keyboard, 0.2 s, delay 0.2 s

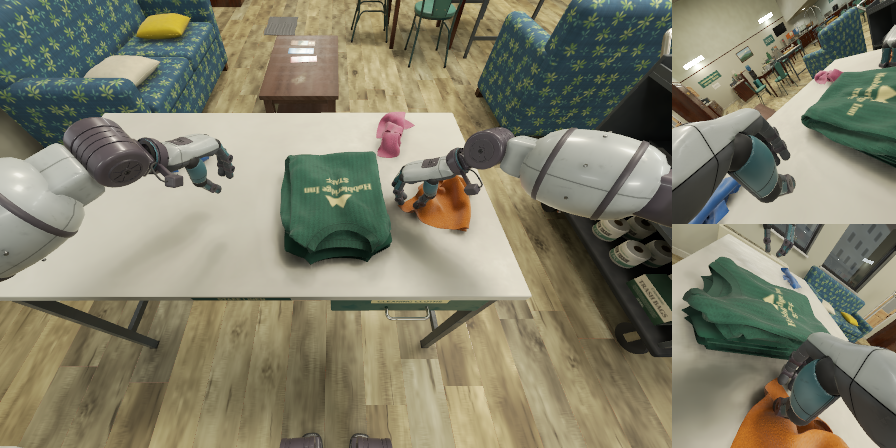R 215 597 500, -2 100 1, -89 -2 46, 22, tips 21 36 153, 30 79 154, 5 79 155. L -288 481 472, 7 98 17, -34 18 -93, 26, tips 21 -35 153, 30 -81 155, 6 -81 155. Base. Head 0 55. Camera 1421, 0 82 57, 100 0 0

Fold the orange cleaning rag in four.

R> a1 f2
